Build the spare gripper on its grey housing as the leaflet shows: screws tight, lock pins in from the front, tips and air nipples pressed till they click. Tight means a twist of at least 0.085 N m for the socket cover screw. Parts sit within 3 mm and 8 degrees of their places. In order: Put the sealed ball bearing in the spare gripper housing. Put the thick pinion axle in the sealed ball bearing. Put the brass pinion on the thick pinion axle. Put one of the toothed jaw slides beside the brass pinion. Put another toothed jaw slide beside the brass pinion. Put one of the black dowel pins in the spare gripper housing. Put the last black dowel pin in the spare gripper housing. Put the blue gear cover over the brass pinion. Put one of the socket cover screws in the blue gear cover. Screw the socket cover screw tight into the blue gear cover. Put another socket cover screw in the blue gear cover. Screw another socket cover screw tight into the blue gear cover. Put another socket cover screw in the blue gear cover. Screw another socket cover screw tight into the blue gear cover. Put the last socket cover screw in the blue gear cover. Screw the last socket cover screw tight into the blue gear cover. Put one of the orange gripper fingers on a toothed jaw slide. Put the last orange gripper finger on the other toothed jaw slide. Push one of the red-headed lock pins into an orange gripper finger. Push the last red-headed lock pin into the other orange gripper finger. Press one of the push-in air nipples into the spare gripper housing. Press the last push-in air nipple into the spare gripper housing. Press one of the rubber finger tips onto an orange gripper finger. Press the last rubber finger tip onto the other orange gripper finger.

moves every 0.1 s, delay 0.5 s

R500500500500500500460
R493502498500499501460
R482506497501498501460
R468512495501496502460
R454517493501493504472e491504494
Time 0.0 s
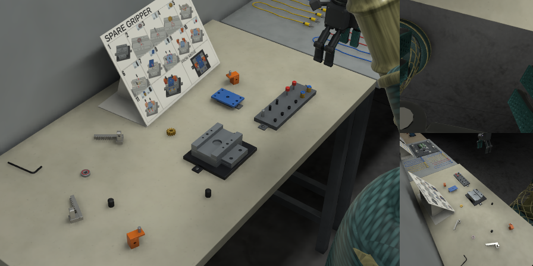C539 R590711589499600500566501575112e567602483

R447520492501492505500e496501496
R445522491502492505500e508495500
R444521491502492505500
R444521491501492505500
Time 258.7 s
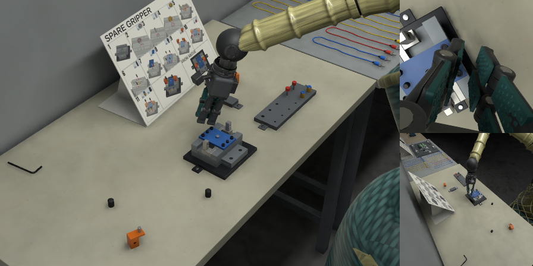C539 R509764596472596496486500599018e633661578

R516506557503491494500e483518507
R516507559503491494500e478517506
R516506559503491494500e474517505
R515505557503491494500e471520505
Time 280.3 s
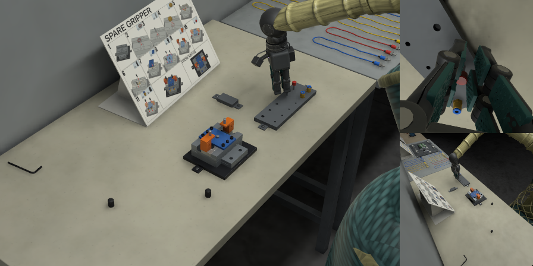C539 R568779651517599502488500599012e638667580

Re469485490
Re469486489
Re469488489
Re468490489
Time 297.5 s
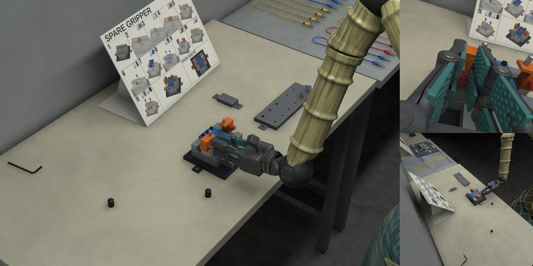C539 R517770567422517561562500579012e601647547

hold
hold
R500500499500500500511
hold
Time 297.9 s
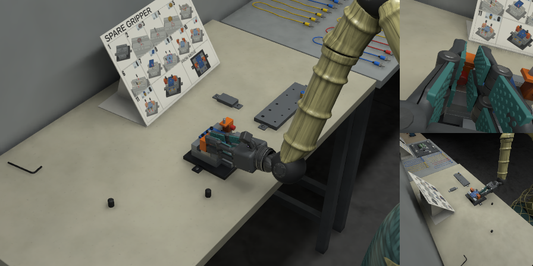C539 R513769570422517561562500579012e600648547

hold
hold
hold
hold
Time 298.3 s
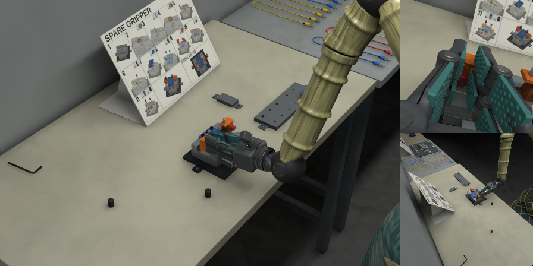C539 R513769571422517561562500579012e600647547

R508500494
R515497488
R513484489
R507473494497500500534e524475492
R500473499483499500500e544469493
R495479503468499500500e544462484
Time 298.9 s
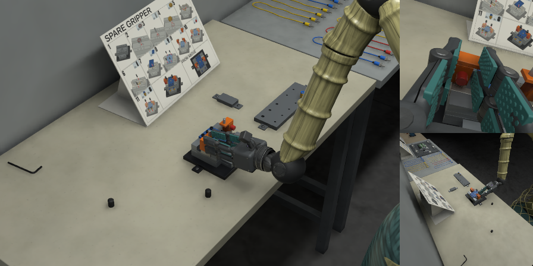C539 R513769570422517561562500579024e600647547

R493487505461501499500e526458472
R492493504459504496500e515464471
R491495504459508493500e513473477
R494495506461512491500e509482483
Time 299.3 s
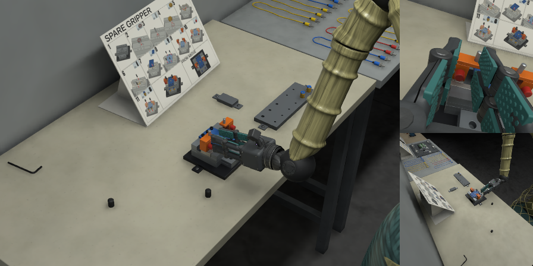C539 R518763566422519560562501579024e606641545

R495496507463516488500e492483479
R493496506464520485500
R491495503470523483500
R493496502476524482500e441489458
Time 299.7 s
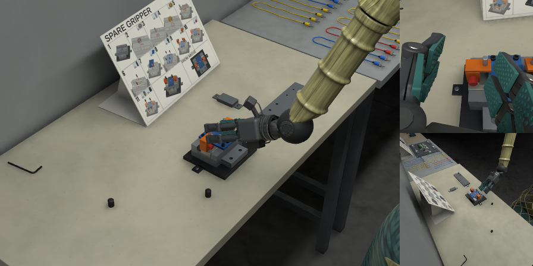C539 R516758568423545546562536569058e619626536

R494496503479525482500e442498463
R496497507482529480500e439506465
R494501506485530478500e435516468
R494511503489527479500
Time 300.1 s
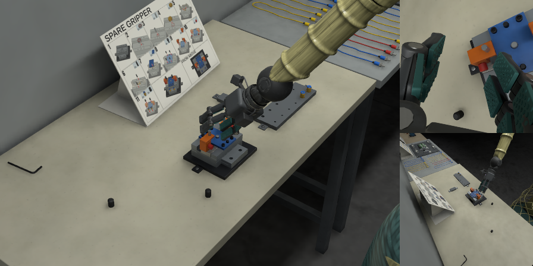C539 R513756571443580522582554518058e616618527

R495521502493522483500
R498524502496512491500
R500520501
R502512501
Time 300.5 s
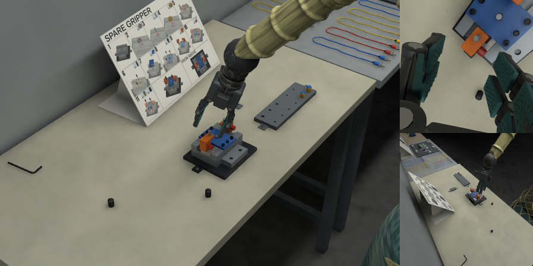C539 R511754572470595509591532475058e591616510

R500506499
R499503499
hold
hold
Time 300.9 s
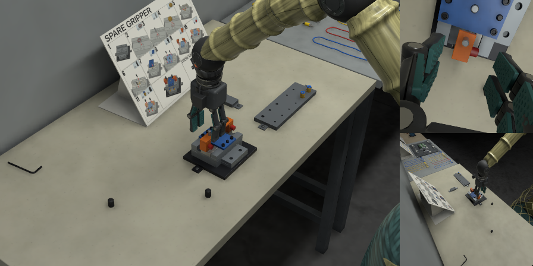C539 R509760574499600500579500439058e570627503

R500499500
hold
hold
R500505499
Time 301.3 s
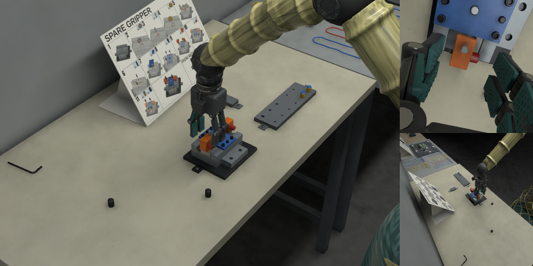C539 R509764574499600500579500439058e568628504

R499512499
R498516499500500499500
R499517500
R500512500
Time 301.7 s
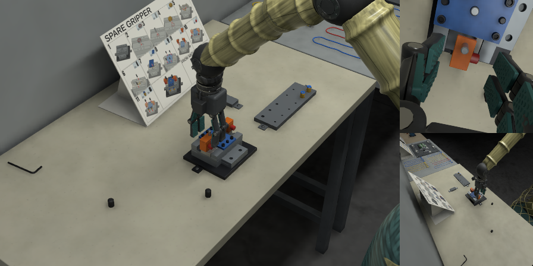C539 R509764574499600500579500439058e568628504

hold
hold
R500500499501500500473
hold
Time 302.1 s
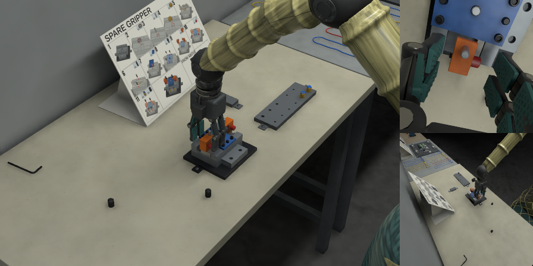C539 R509768574500600500579500439058e567631505

R500500500500500500500
R500499500
hold
hold
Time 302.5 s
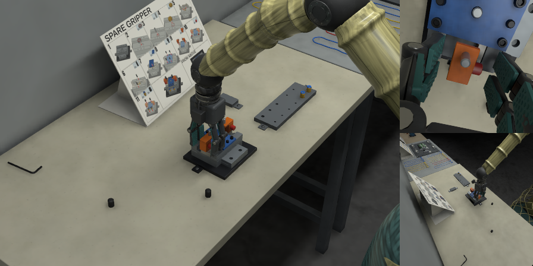C539 R509772574500600500579500439058e565633506

R501499500
R502499502500500500512
hold
hold
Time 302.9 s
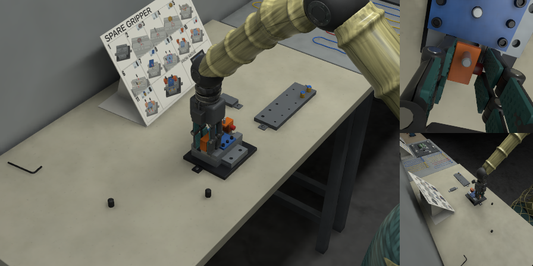C539 R509772574500600500579500439033e565633506

hold
hold
hold
R500495500
R500489500
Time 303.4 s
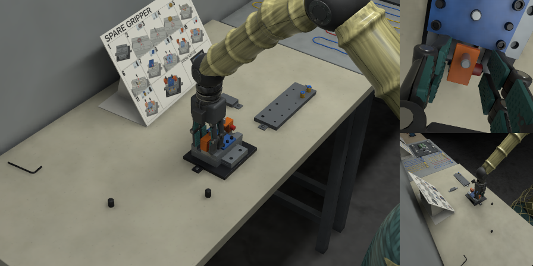C539 R509771574500600500579500439046e566632506

R500481499
R501474500500500500482
R506465505500497500500
R513461513500493500500
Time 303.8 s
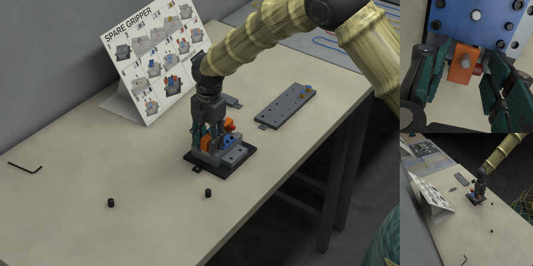C539 R509771574500600500579500439046e566632506

R527478524500487500500
R539499535499482500500e536497535
R544511540499480500500e538503542
R544512541500479500500e537506539
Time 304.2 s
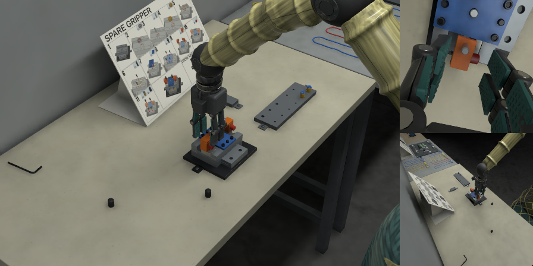C539 R510762574500600500580500439039e568629504

R543509538500479500500e537508536
R543508537500480500500e538509534
R544510538501480500500e538511533
R544512540501479499500e538513532
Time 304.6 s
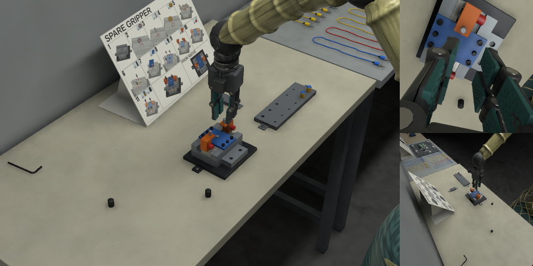C539 R520754584500600500589500455028e580623511

R543510539500479499500
R543509538500480500500
R543509538501480500500
R543510538501479500500
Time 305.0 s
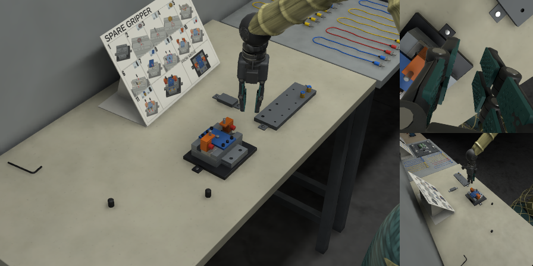C539 R542759604499600500599501489028e597627528

R543510538500479500500
R542510538500480500500
R537512534501483500500
R531515527501485499500
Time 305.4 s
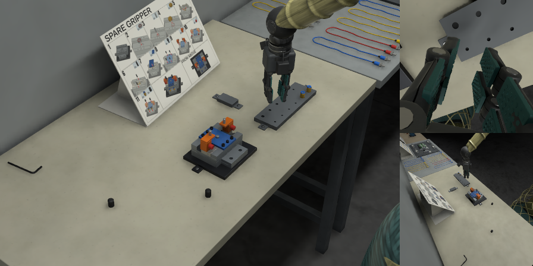C539 R561764622500600499598501521028e615633542

R518515516501491499500
R507514506501496500500
R501509501
R500505499e502504502
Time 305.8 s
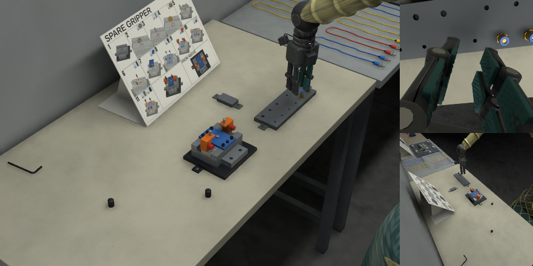C539 R580769639499600499586501550028e631643553

R499502499
hold
hold
hold
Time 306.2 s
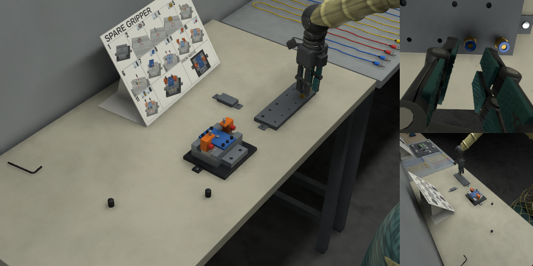C539 R587776646500600500579500561028e637651559

hold
R500505499
R500511499
R500513500
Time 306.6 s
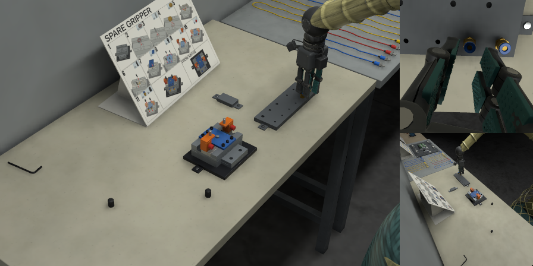C539 R587777646500600500580500561028e637652559

R500511500
R500507499
hold
hold
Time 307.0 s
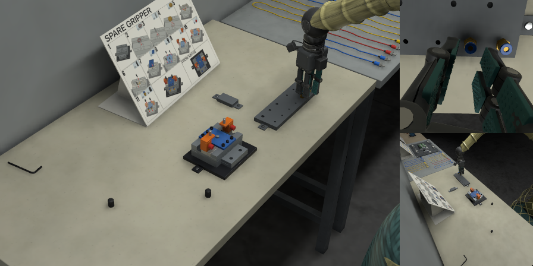C539 R587778646500600500580500561028e637653559

R500498499500500500472
hold
hold
R499500500
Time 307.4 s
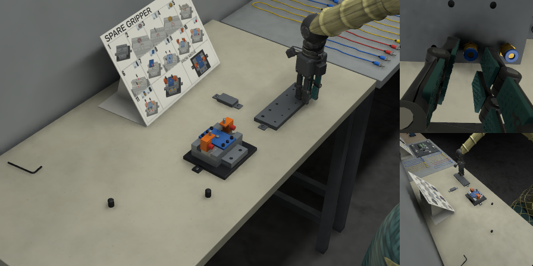C539 R587783646500600500580500561028e636655561

hold
hold
R500495499
R499489499
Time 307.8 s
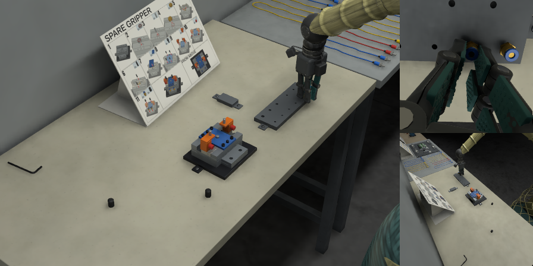C539 R588782646500600500580500561013e636655561

R497483497
R493480491
R482483476
R471487463
R465490456e483476483
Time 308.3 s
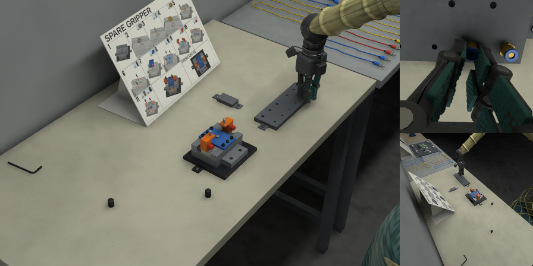C539 R587782646500600500580500560013e636655560

R464491453e483477482
R465492454e480478482
R464492454e478479481
R463492453e477481480
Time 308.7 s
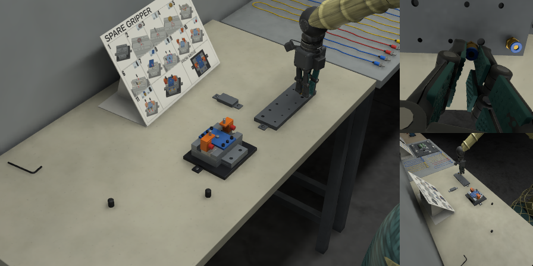C539 R584775641499600500580500561013e635648557

R463492453e477483479
R464492454e476483479
R464492454e476484479
R464492454e476485478
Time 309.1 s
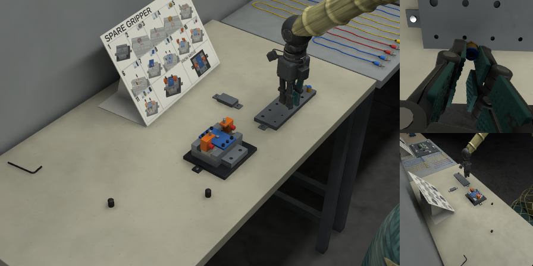C539 R568771621500600501580500560013e627637548

R464493453e476487477
R464493454
R465494456
R473506465
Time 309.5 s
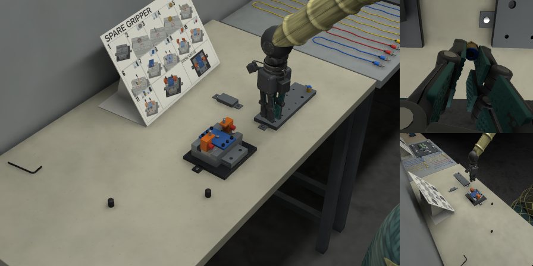C539 R554768603500600501580499561013e616629538

R481519475
R490524488
R497519497
R500511500
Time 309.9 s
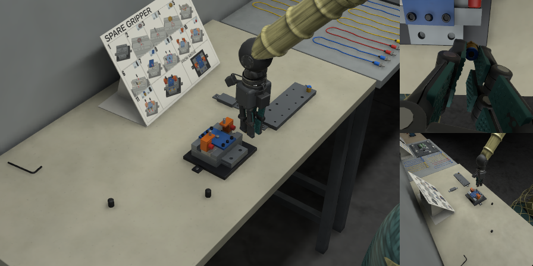C539 R539765582500600501580500560013e604623527

R501506500
hold
hold
hold
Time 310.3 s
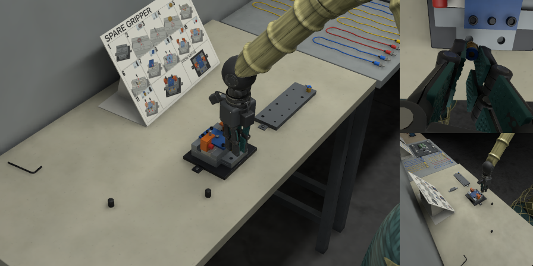C539 R528771568500600500580499561013e594624523

R500504499
R500508499
R500509500
R500507500
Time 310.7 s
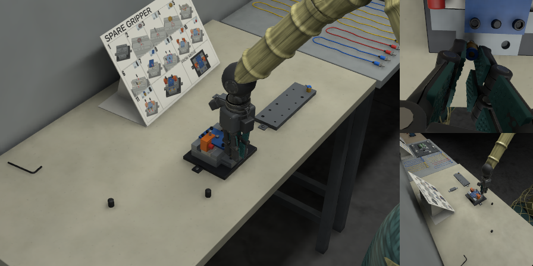C539 R528774568500600500580500561013e593626525

R500508500
R500509500
R500511500
R499513500
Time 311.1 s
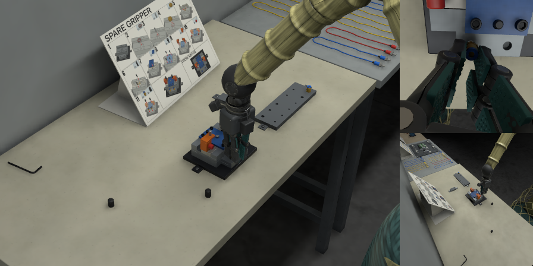C539 R528775568500600500580500561013e592627525

R499510500
R500506500
R500501500
R500498500
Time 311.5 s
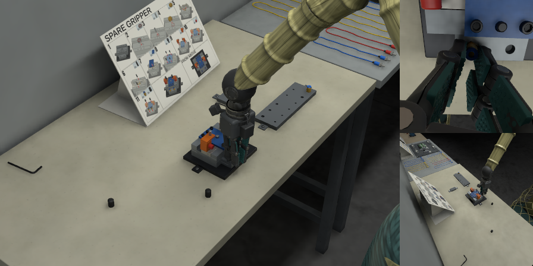C539 R528779568500600501580500561013e591628526

R499497500
hold
hold
R499497500500500500510
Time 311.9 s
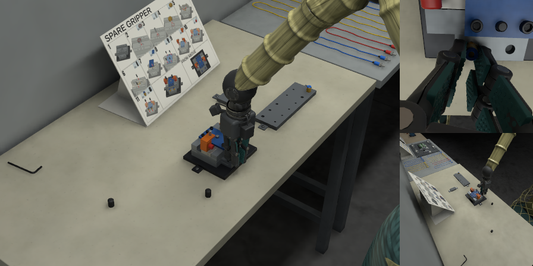C539 R528779568499600501580500560013e591628525

R499497500500500500509
hold
hold
hold
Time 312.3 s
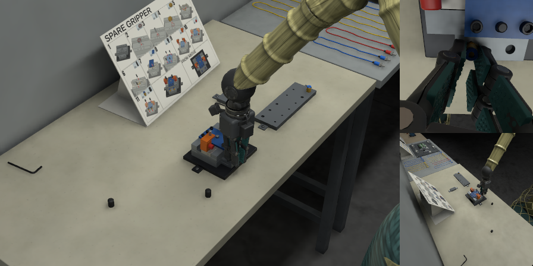C539 R528779568500600500580500561013e591628526

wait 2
R500495500
R501489500
R501480500e512490496
R503476503500500500506
